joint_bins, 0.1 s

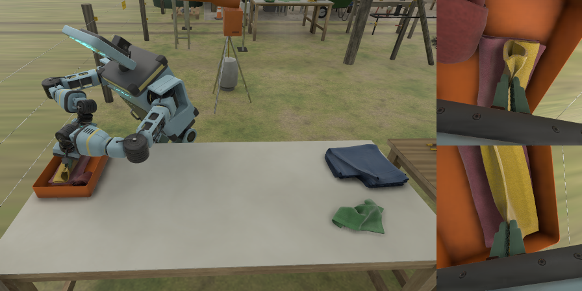R joints 115 20 -93 122 65 -98 53, 427 -51 89, 36 -9 -93, 69 -65 33, 4. L joints 105 33 -78 98 82 -75 -72, 547 77 86, 12 -35 -93, 69 -65 33, 6. Torso joints 386. Base. Camera 792 1280 931, -59 -56 -58, -69 72 1

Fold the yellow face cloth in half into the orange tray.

125 126 126 128 124 129 131 8 126 129 126 130 127 129 129 8 128 128 128 128
